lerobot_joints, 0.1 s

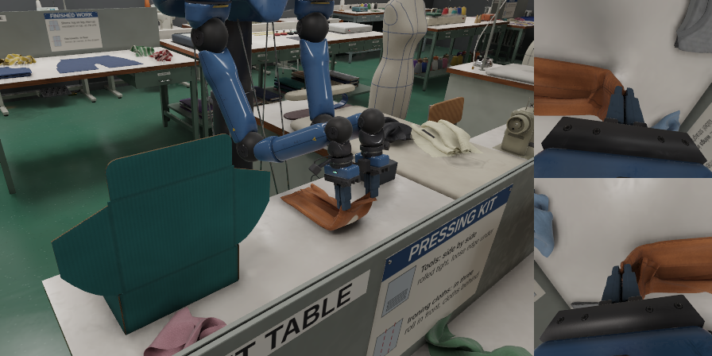R joints -19 21 100 -3 -108 -72, 561 -64 113, 22 3 -98, -98 1 -22, 8. L joints -19 21 99 -2 -108 -73, 561 61 113, 21 -3 -98, 98 -1 21, 7. Torso joints 667. Base. Camera 1221 -876 724, -70 55 -46, 61 79 3
{"right_j1.pos": -18.7, "right_j2.pos": 20.6, "right_j3.pos": 99.5, "right_j4.pos": -2.7, "right_j5.pos": -107.7, "right_j6.pos": -72.2, "right_grip.pos": 8, "left_j1.pos": -18.8, "left_j2.pos": 20.9, "left_j3.pos": 99.1, "left_j4.pos": -2.4, "left_j5.pos": -107.7, "left_j6.pos": -72.8, "left_grip.pos": 8, "t1.pos": 667.1, "forward.pos": 0.0, "left.pos": 0.0, "turn_left.pos": 0.0}

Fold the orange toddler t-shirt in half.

{"right_j1.pos": -21.6, "right_j2.pos": 13.3, "right_j3.pos": 115.0, "right_j4.pos": -5.8, "right_j5.pos": -108.9, "right_j6.pos": -71.0, "right_grip.pos": 9, "left_j1.pos": -21.6, "left_j2.pos": 13.3, "left_j3.pos": 114.7, "left_j4.pos": -5.2, "left_j5.pos": -108.4, "left_j6.pos": -71.6, "left_grip.pos": 2, "t1.pos": 667.1, "forward.pos": -0.1, "left.pos": 0.0, "turn_left.pos": 0.0}
